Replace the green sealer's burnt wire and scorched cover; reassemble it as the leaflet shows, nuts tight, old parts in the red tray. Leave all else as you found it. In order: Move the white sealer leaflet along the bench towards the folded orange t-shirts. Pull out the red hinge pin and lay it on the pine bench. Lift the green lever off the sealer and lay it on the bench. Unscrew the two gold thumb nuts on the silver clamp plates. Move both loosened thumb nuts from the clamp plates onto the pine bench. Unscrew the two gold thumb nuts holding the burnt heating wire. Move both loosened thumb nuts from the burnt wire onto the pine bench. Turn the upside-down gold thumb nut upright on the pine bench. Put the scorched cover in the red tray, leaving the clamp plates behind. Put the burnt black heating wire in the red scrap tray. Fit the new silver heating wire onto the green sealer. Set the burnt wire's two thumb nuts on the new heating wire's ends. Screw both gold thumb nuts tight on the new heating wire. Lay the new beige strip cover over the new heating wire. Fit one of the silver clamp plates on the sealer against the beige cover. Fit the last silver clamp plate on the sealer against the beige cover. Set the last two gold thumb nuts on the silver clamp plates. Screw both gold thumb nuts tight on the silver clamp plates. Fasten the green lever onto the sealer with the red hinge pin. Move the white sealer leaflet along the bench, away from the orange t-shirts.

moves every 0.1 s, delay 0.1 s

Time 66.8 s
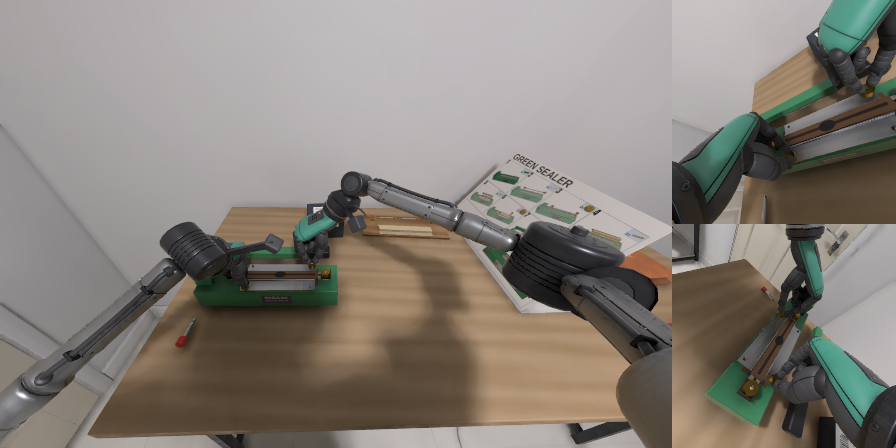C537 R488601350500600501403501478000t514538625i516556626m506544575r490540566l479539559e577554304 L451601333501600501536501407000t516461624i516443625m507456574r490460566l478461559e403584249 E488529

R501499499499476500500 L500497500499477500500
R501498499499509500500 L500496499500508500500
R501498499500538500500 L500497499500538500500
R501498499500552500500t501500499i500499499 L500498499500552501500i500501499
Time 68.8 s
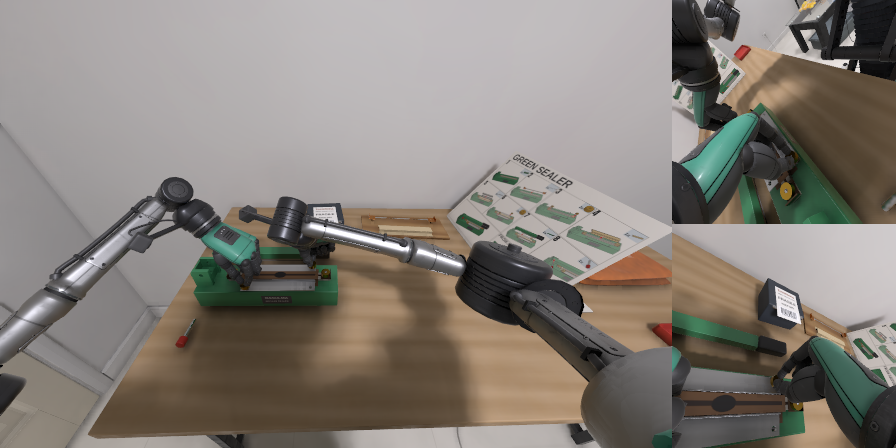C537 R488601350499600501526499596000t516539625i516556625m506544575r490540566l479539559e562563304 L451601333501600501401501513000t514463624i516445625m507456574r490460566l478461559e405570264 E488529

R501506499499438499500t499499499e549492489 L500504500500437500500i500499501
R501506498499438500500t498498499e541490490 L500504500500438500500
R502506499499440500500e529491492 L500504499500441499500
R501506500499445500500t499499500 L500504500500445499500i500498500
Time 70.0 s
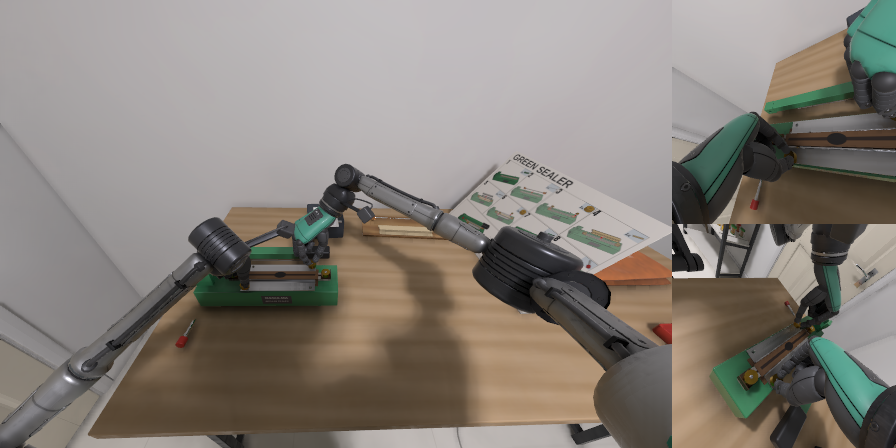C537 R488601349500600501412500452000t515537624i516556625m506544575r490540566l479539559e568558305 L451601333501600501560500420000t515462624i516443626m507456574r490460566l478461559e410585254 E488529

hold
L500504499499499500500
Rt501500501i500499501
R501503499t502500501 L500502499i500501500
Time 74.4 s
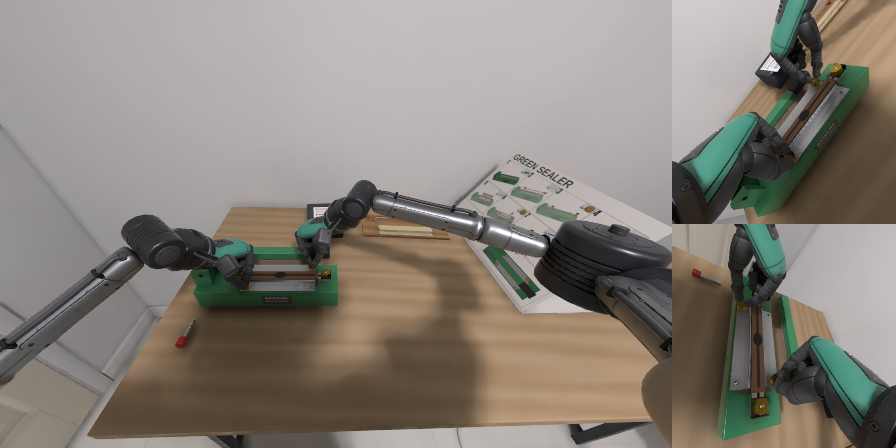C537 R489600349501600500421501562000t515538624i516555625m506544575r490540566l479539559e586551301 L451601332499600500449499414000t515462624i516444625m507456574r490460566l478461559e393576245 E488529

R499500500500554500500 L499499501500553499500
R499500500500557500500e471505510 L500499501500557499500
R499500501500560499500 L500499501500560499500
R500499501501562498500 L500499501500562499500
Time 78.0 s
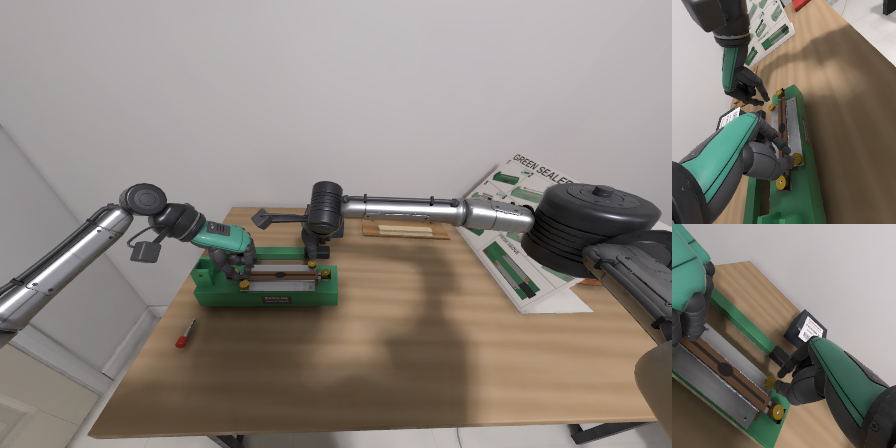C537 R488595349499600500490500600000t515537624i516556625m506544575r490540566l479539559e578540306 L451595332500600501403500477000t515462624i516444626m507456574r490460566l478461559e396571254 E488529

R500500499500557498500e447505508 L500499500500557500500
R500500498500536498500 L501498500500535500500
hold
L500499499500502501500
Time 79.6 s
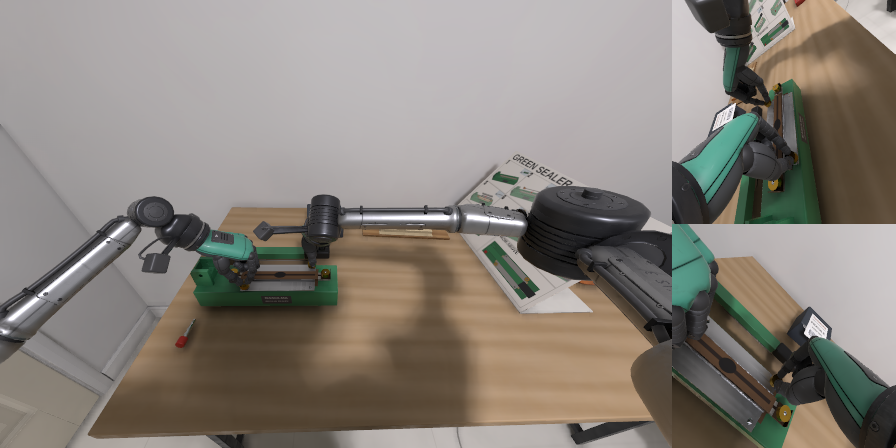C537 R488601350501600500459500591000t515538624i516556625m506544575r490540566l479539559e580541305 L451601333500600501416500446000t514462624i517445625m507456574r490460566l478461559e395574249 E488529

R501505499499450501500e519493493 L500504499500451499500
R501505500499455501500 L500504499500454499500
R501505500499458501500i500498500 L500504500500457500500
R501505500500458500500 L500504500499458500500t502501500
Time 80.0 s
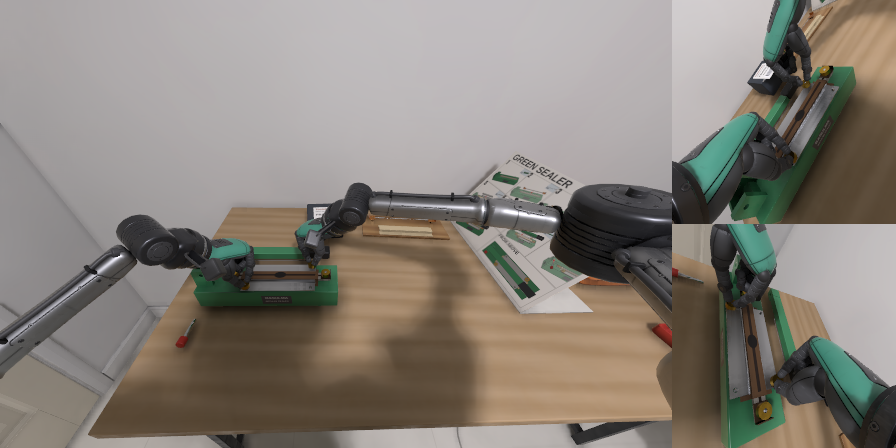C537 R488601350500600500415500553000t515538624i516557625m506544575r490540566l479539559e585539303 L451601333501600501460501408000t514461624i516444625m507456574r490460566l478461559e393576244 E488529

R501505500500457500500 L500504500499458500500
R501505499499456500500e481528504 L500505500499457500500
R501505499499451499500 L500505500499451500500t501501501
R501505499499445499500 L500505500499444500500
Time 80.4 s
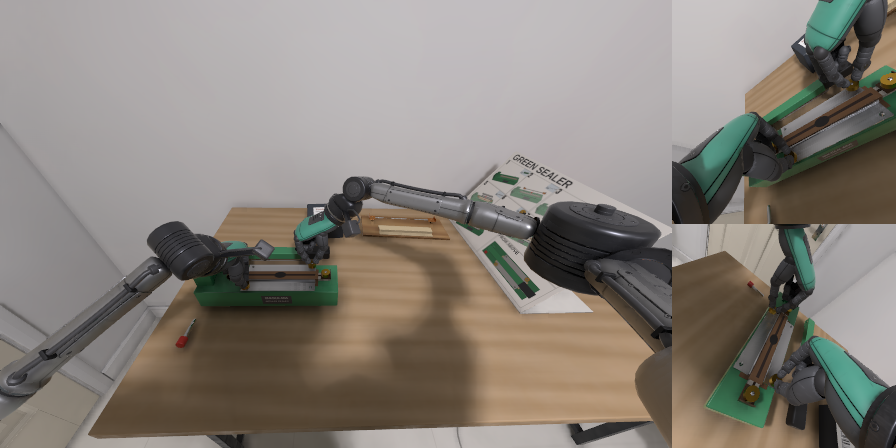C537 R488601350500600501400500494000t515538624i516556626m506544575r490540566l479539559e581546304 L451601333501600501519501402000t516462624i516444625m507456574r490460566l478461559e399581248 E488529

R501502499499456500500 L500502500499456500500
R501498499 L500498499
R502497500499512499500i500499500 L500497499499512501500t500502500
R501497500500541499500e538494492 L500497499500540501500
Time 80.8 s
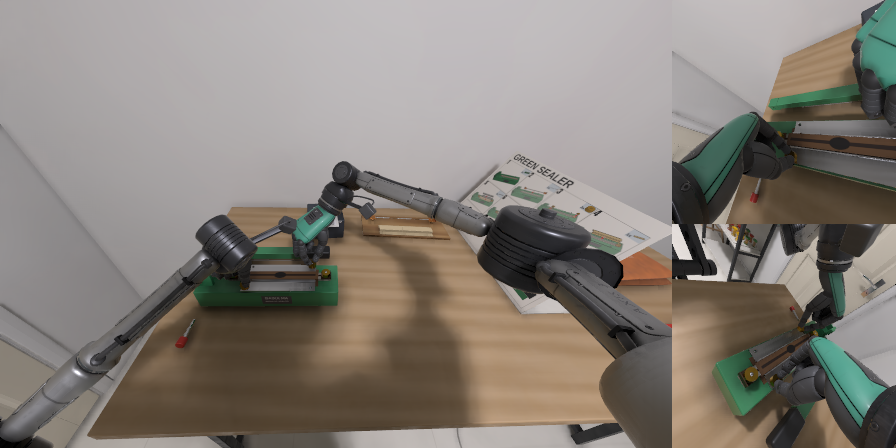C537 R488601349500600500410500456000t515537624i516556626m506544575r490540566l479539559e569550306 L451601332501600500556500417000t516462625i516443626m507456574r490460566l478461559e409584254 E488529

R501498499500552500500 L500498499500552500500t499500500i500501500
R501498498500551501500 L500498498501551500500
R500500499500547501500 L500499499501548499500
R499500500500545501500i500501500 L500499500500545499500
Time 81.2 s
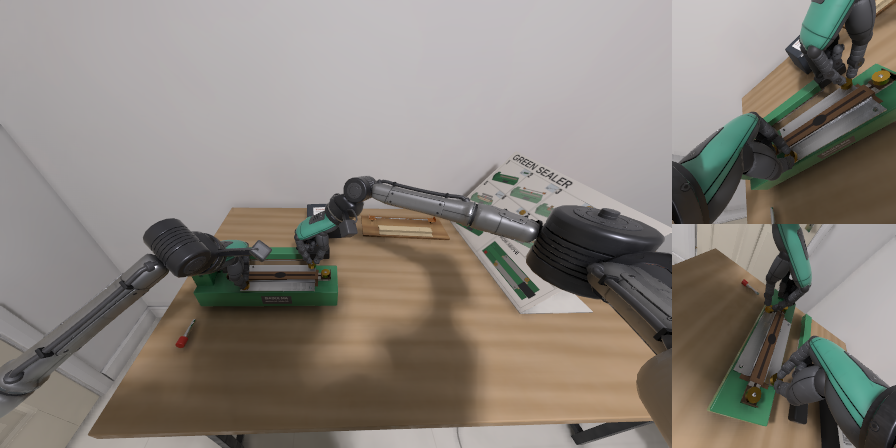C537 R488600349501600500402501518000t515537624i516555626m506544575r490540566l479539559e582547304 L451600333499600500496500400000t515463625i516443626m507456574r490460566l478461559e399581247 E488529

R499500499500543500500e507502497 L499499501500543499500
R499500499500544500500e499521497 L499499501501545499500
R500500500500551499500e488529500 L499500500500551499500
R500500501501559499500 L499499500500558500500
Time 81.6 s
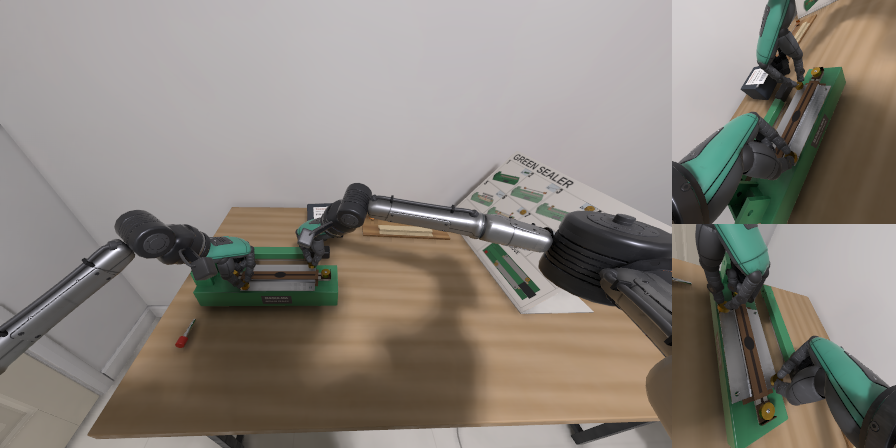C537 R488600349500600499432501573000t515537624i516556626m506544575r490540566l479539559e586548302 L451600332500600500437500423000t515462625i516444626m507456574r490460566l478461559e393576245 E488529

R499500500501562499500 L500500501500561499500
R499500501501563499500 L500499501500562499500
R500500500500563499500e445507510 L500499501500563499500
R500501499500557499500 L501499500500557500500
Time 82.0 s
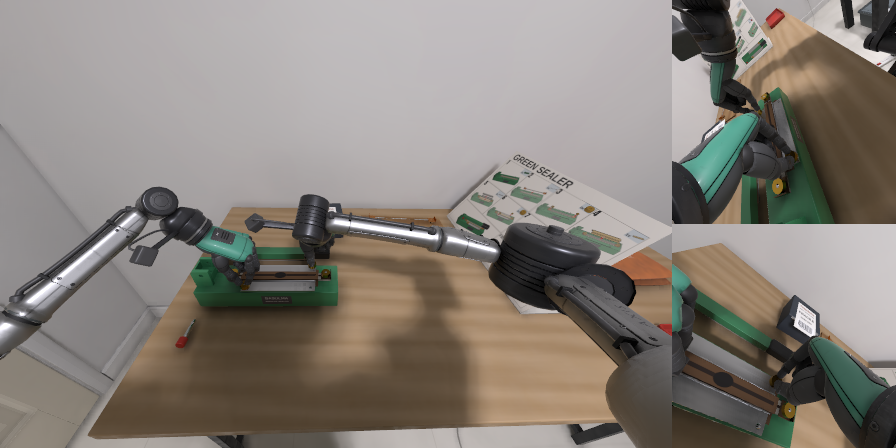C537 R488600349499600500513500599000t515537624i516556626m506544575r490540566l479539559e572555305 L451600332500600501400500498000t515462625i516443626m507456574r490460566l478461559e399572257 E488529

R500503499500535498500e464510501 L501502500500536500500
R501507498499508498500 L500506499500508500500
R501506498499476499500 L500505499500475500500
R500505498499451499500 L500505499499451500500
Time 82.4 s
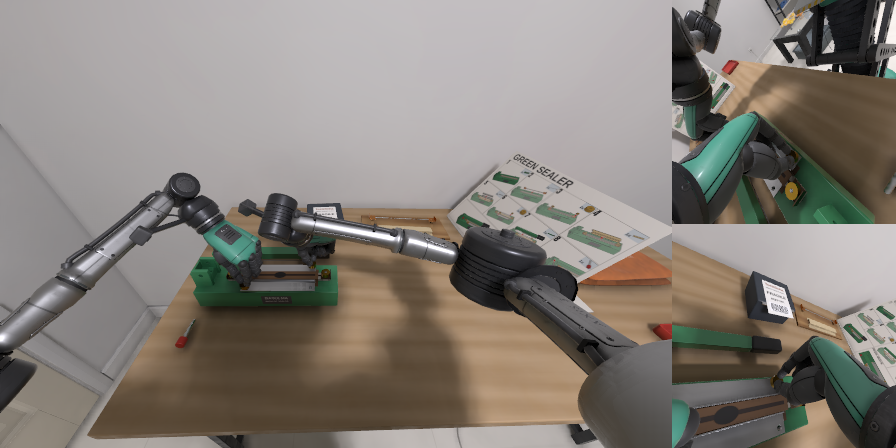C537 R488601350499600501547500588000t515537624i516556626m506544575r490540566l479539559e558558306 L451601333501600501406501534000t515462625i516444626m507456574r490460566l478461559e407567267 E488529

R500505498499439499500e553492492 L499505500499440500500
R501505499499438500500e551490489 L499505500499438500500i500499500
R501505499498440500500e542492489 L499505500500440499500
R501505499498442500500e530494490 L500505499500442499500t502500500
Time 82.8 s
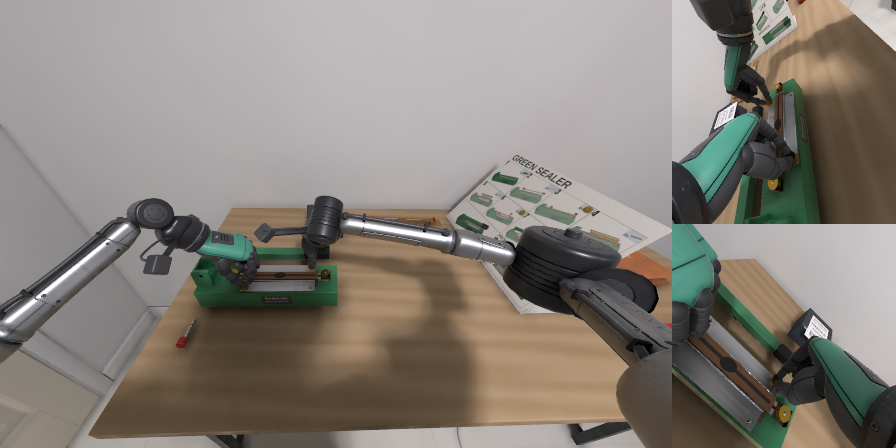C537 R488601350500600501466499594000t515538624i516556626m506544575r490540566l479539559e577555304 L451601333500600501412500453000t514462625i516445625m507456574r490460566l478461559e396573253 E488529

R500505499499445500500e519496493 L500505499500446499500t503500499
R501506499499449501500e508498497 L500504500500450499500
R501506499499452501500i500499499 L500504500499451499500
R501505500499452500500 L500504500499451500500
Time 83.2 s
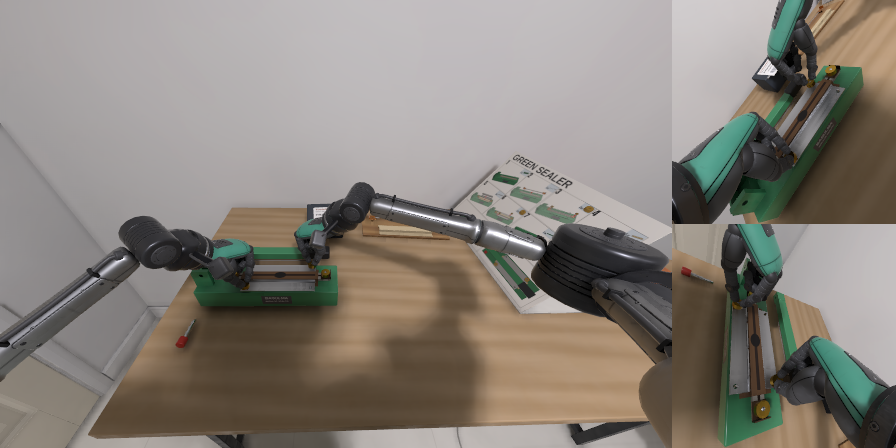C537 R488601350500600501411500545000t515538624i516557626m506544575r490540566l479539559e585553301 L451601333501600501467501406000t516462624i516444625m507456574r490460566l478461559e393576244 E488529

R501505500499451500500 L500504500499451500500t500501501
R501505499499447500500 L500505500499448500500t499500501
R501505499499443500500i500498500 L499504500499443500500
R500502499498456500500 L500502499499456500500
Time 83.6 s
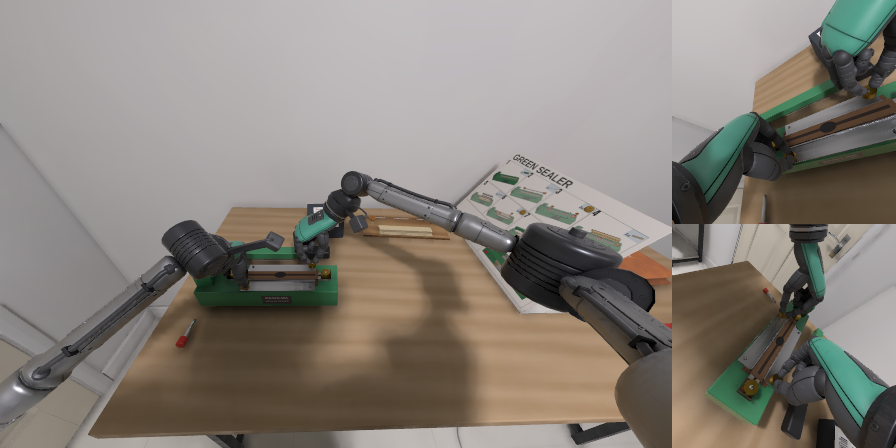C537 R488601350500600502403500475000t515538624i516557625m506544575r490540566l479539559e577555304 L451601333501600501538501408000t516462624i516444626m507456574r490460566l478461559e402582250 E488529

R500498499498479500500i500497500 L500498499499479501500t498501500
R501497499499511499500e513497498 L500497499499512501500
R501497499500540499500 L500497499500540501500t499501500
R501498499500553500500 L500498498501553500500
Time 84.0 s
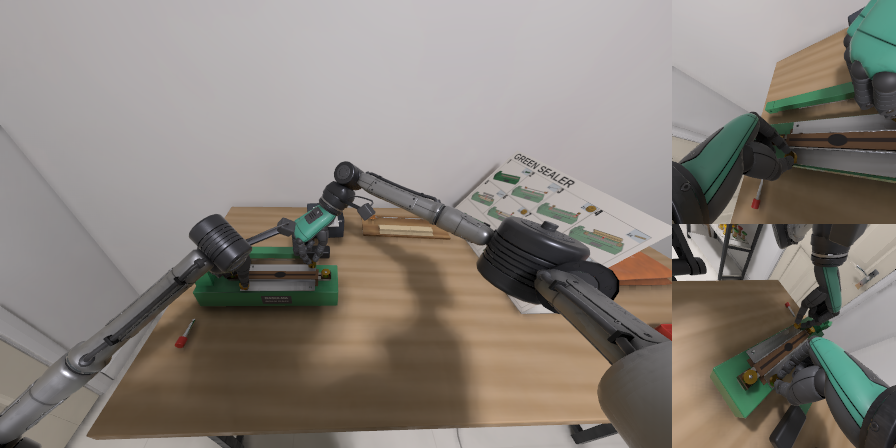C537 R488600349501600500407501463000t515537624i516556626m506544575r490540566l479539559e569554306 L451600332500600500549500413000t514462624i516444626m507456574r490460566l478461559e409584254 E488529

R500499499501553501500 L501498498501553500500
R500500499500551501500i500501500 L500498500501551499500
R499500499500549501500e516501492 L499499500500549499500
R499500499500547500500e503519493 L499499500500548499500
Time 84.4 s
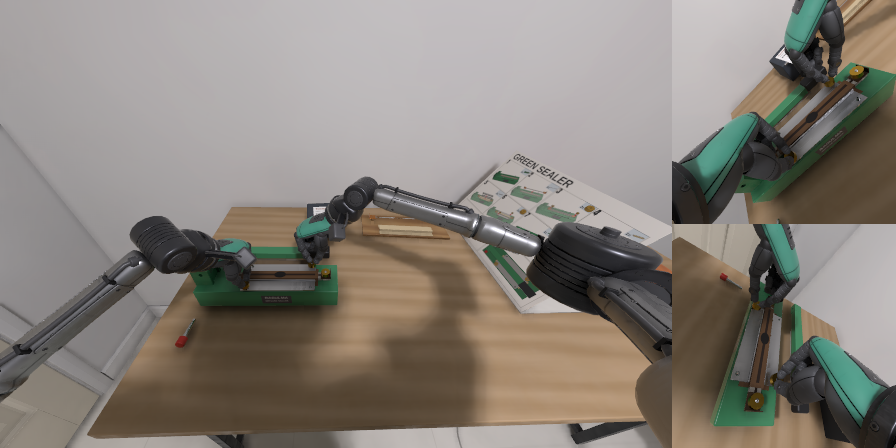C537 R489600349501600500407501537000t515537624i516555625m506544575r490540566l479539559e584553302 L451600332500600500476500403000t514463624i516444626m507456574r490460566l478461559e396579246 E488529

R499500499500550500500e491526496 L500499500501550499500
R500500500500556500500 L499499501501555499500
R499500501501559499500 L499499502500559499500
R499500501501561499500e458507511 L500499501500561499500
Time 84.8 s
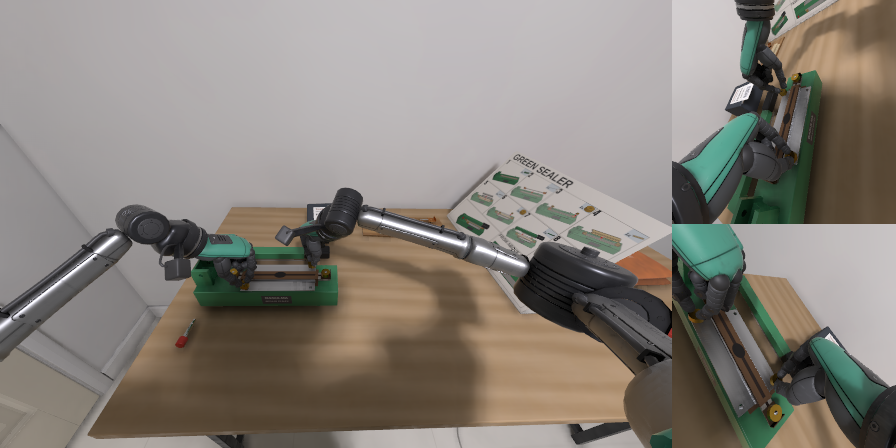C537 R488600349500600500467500594000t515537624i516556626m506544575r490540566l479539559e579561301 L451600333499600500411499454000t514463624i516444626m507456574r490460566l478461559e395573251 E488529

R499500500500562499500e450503512 L501499501500562499500
R500499500500563499500 L500499500500562500500
R500502499500549498500 L501501500500549500500
R500506498500526498500 L501504500499525500500
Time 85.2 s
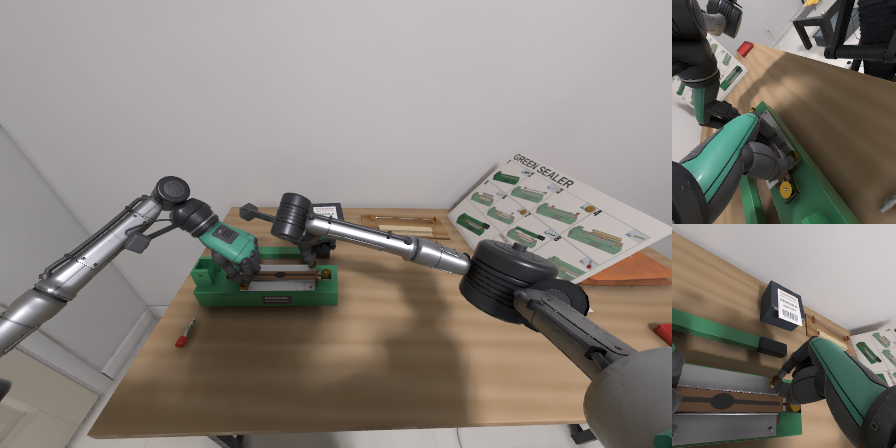C537 R488600349498600501541500591000t515537624i516556626m506544575r490540566l479539559e563563304 L451600332501600501404500528000t514463624i516444626m507456574r490460566l478461559e403569263 E488529

R501507498499495498500 L501505500499494500500
R501505498499464499500 L500505499500464501500
R500505499499444499500 L500505499500445501500t501499500
R500505498499438499500 L499505500499438500500
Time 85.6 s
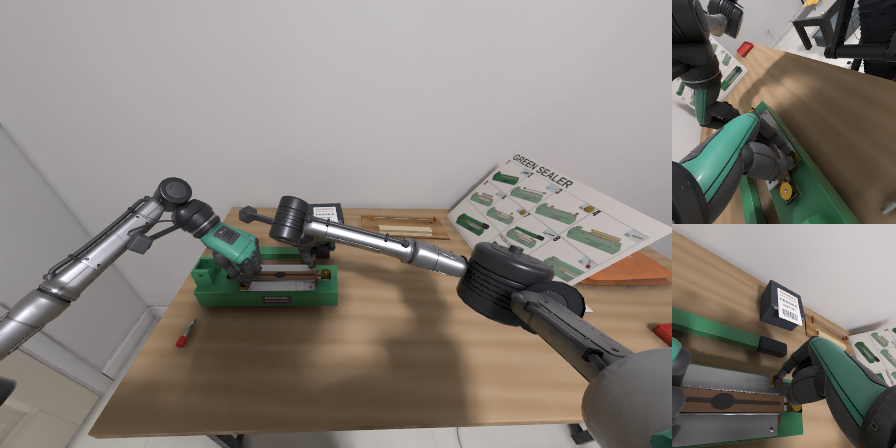C537 R488601350500600501523499597000t515538624i516556625m506544575r490540566l479539559e562564304 L451601333500600501400500509000t513463624i516445625m507456574r490460566l478461559e404569264 E488529

R500506498498438500500 L499505500499437499500t502499500
R501506498498439500500e539490490 L499505499500438499500t502499500
R501506499499441500500 L500505499500442499500i499498501
R501506499499445500500 L501505499500446499500t502500500
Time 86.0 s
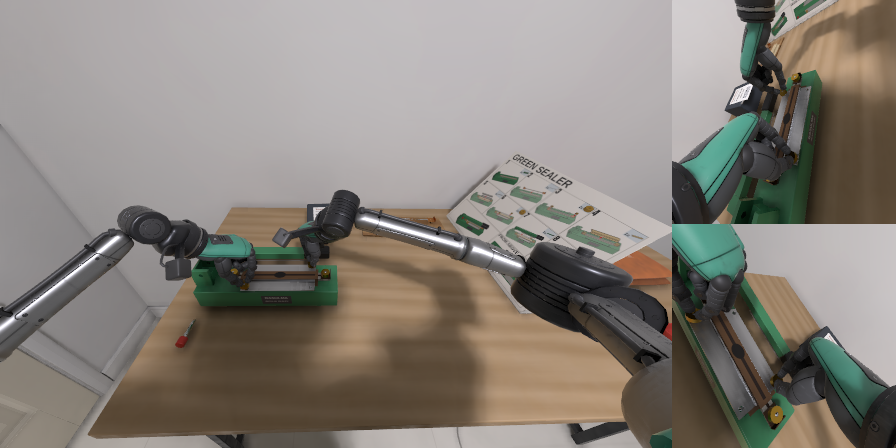C537 R488601350501600501440500580000t515538624i516557626m506544575r490540566l479539559e581560301 L451601333500600501429500429000t514461624i516444625m507456574r490460566l478461559e393574248 E488529

R501505500498448501500 L501505499500448499500
R501505500498449500500i500499500 L501505500500449499500t502501500
R501505500499448500500 L500505500499448499500
R501506500499445500500 L500505500499445500500
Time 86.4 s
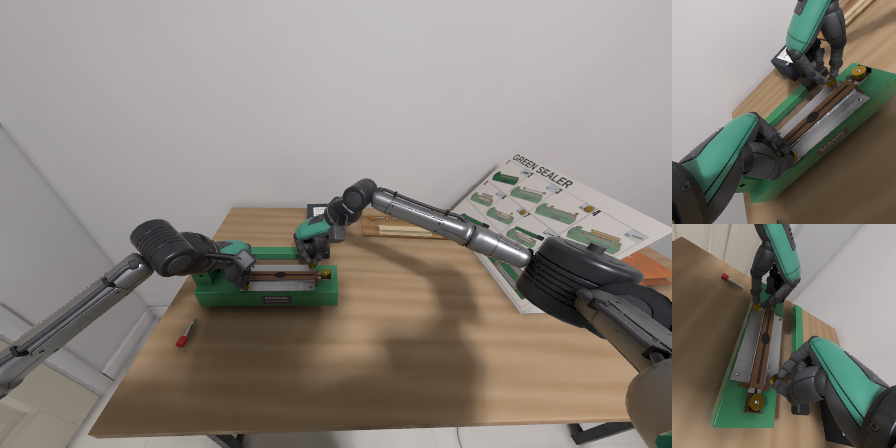C537 R488601350501600501402501519000t515538624i516557626m506544575r490540566l479539559e582558301 L451601333501600501495501400000t516461624i516444626m507456574r490460566l478461559e395578245 E488529

R501506500499441500500i500498500 L500505500499441500500
R501505499499451501500 L501504500500451500500t499501501
R501505499499474500500 L501504500500474500500t499501501
Ri500499499
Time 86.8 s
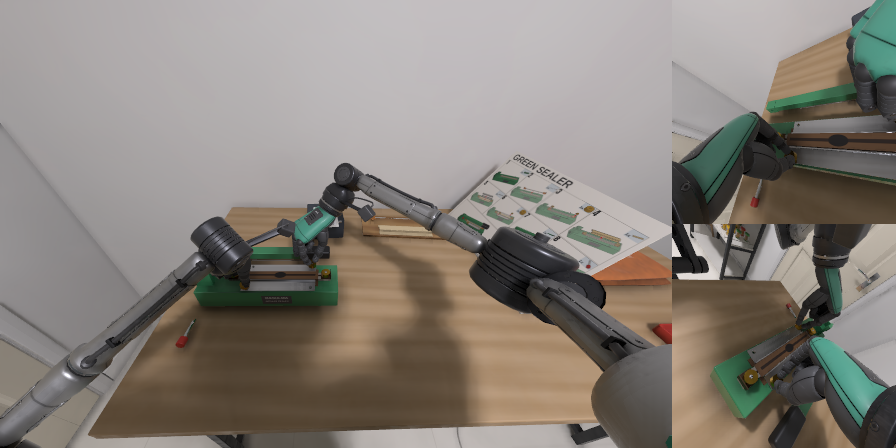C537 R488601349499600501414500449000t515537624i516555626m506544575r490540566l479539559e565558306 L451601333501600502562501422000t516462625i516444626m507456574r490460566l478461559e410584256 E488529

Rt500501500 Lt499501500i500500499
R501505500499499500500 L500504500499499500500
Rt501501500
L500504500t498502500
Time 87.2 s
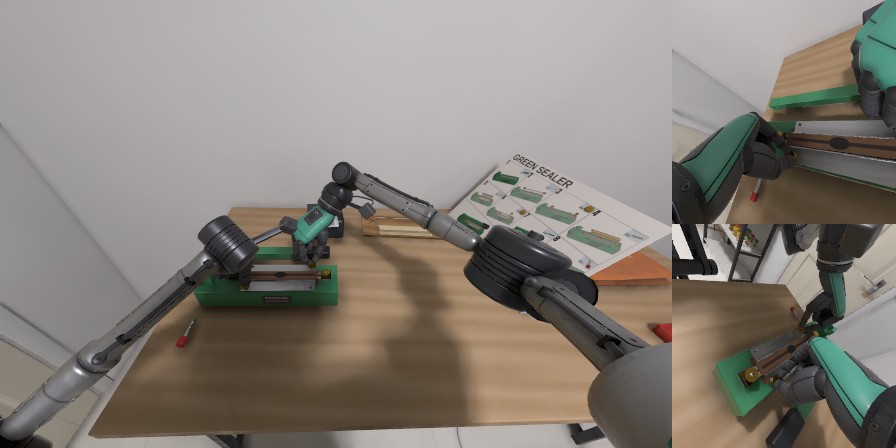C537 R488601349500600501414500448000t514538624i516556625m506544575r490540566l479539559e565558306 L451601333500600501563501423000t516462624i516443625m507456574r490460566l478461559e411584256 E488529

R501502500 L500502500i500502500
R501498500 L500498500
R501497500500513499500e515498498 L500497500500513500500e487494494
R501497500500537499500 L500497499500537500500i500502500
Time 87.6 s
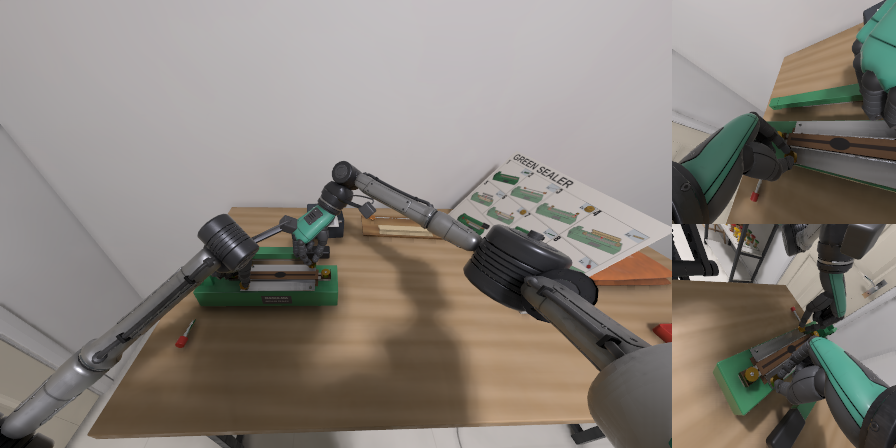C537 R488601349500600500414500450000t515538624i516556625m506544575r490540566l479539559e565557306 L451600332501600500562500422000t515463624i516443626m507456574r490460566l478461559e411584256 E488529

R501498499500552500500 L500498498500552500500t500499500
R500499499500555501500t500499500 L500498498501555500500t501499500
R499499499501553501500 L500499499501553499500i500500499
R499501499500552501500i500501500e516513489 L500499500500553499500i500499500
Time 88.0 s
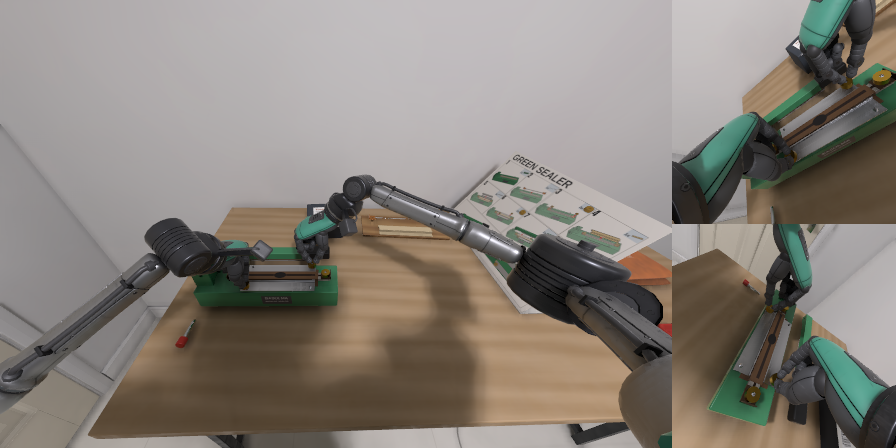C537 R488600349502600500404502527000t515538624i516555625m506544575r490540566l479539559e582558301 L451600332499600500487500401000t515462624i516445625m507456574r490460566l478461559e396578246 E488529

R498500499500553501500e500529489 L499499501500553499500i500499500
R499500500500556500500 L499499501501555498500
R500499500501558500500i500501501 L499499501501557498500
R500500500501560499500 L500499501500559499500
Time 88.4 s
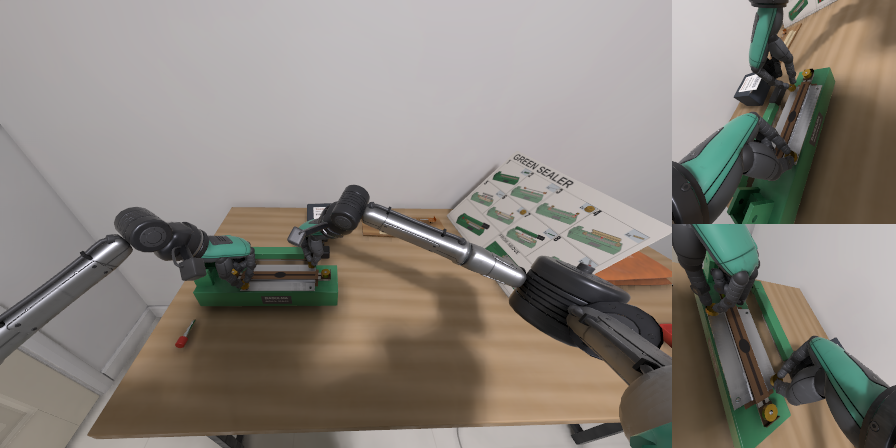C537 R488600349500600499442501582000t515537624i516556625m506544575r490540566l479539559e582565298 L451600332499600500427500432000t515462624i516444625m507456574r490460566l478461559e393574246 E488529

R499500500501562499500e456508509 L500499501500561499500
R499500501500562499500 L500500501500562499500
R499500500500561499500 L500500501500562500500
R500503498500545498500 L501502500500545500500
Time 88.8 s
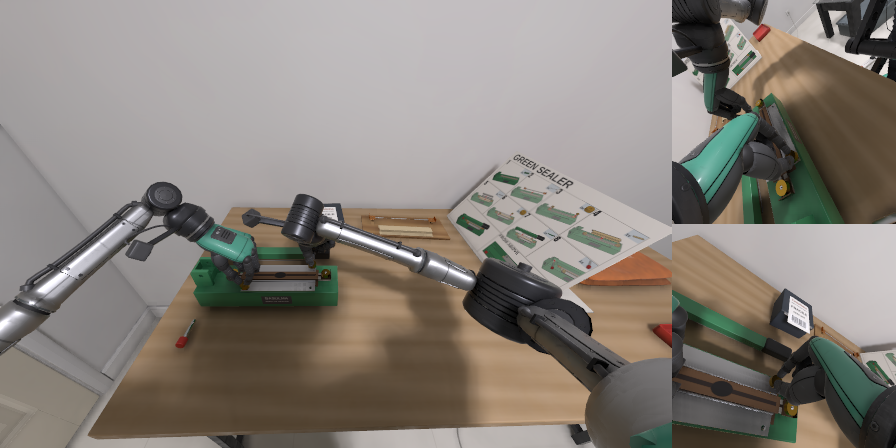C537 R488600350498600500526500597000t515537624i516556626m506544575r490540566l479539559e566569301 L451600333501600501401500512000t515462624i516444625m507456574r490460566l478461559e400570259 E488529

R500506498 L501505500
R501506499500488498500 L500506499499487501500
R500505499499459499500 L500505499499459501500
R500505499498442499500 L500505499499442500500
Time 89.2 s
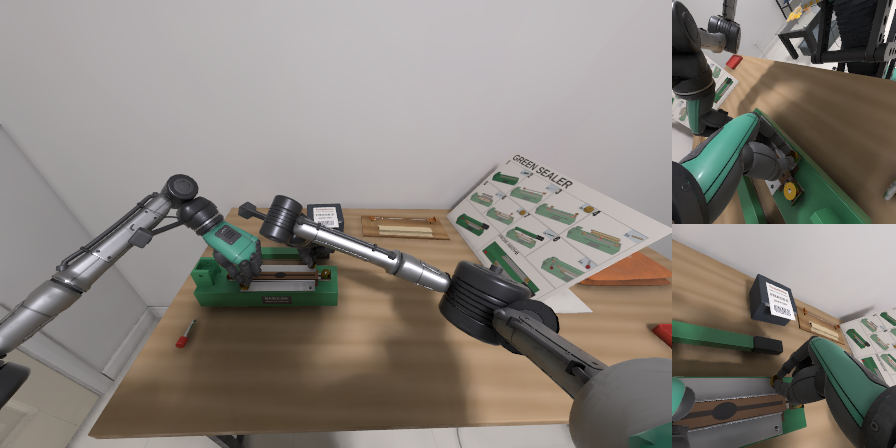C537 R488601350500600501529499596000t515538624i516556626m506544575r490540566l479539559e561571301 L451601333500600501401500515000t514463624i516445625m507456574r490460566l478461559e403569263 E488529

R500505499498437499500e554493493 L499505500500437500500
R500505498499438500500e548490492 L499505499500438499500
R500506498499439501500 L500505499500439499500
R500506498498441501500 L500505499500441499500
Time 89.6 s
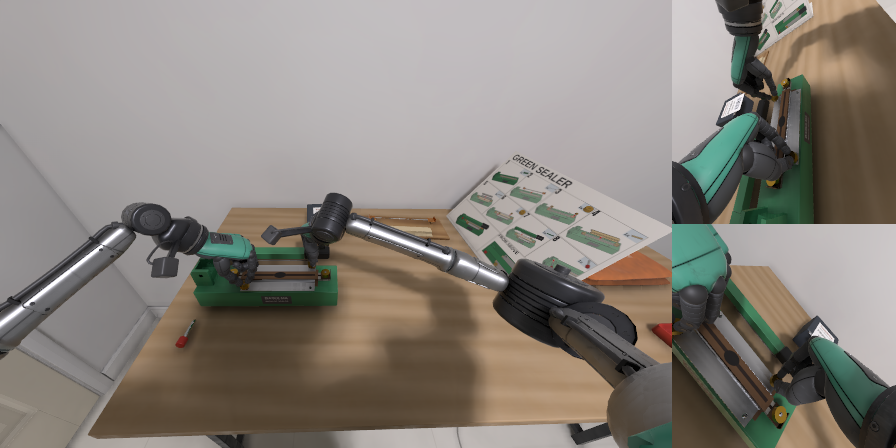C537 R488601350501600501455499589000t515538624i516556626m506544575r490540566l479539559e577568299 L451601333500600501418500442000t514462624i516444625m507456574r490460566l478461559e394573250 E488529

R501506499498443500500i500499499 L500505499500444499500t502500500i500499501
R501506500499445500500 L500505499500445499500
R501506500499445500500 L500505500499445499500
R501505500499445500500 L500505500499445499500
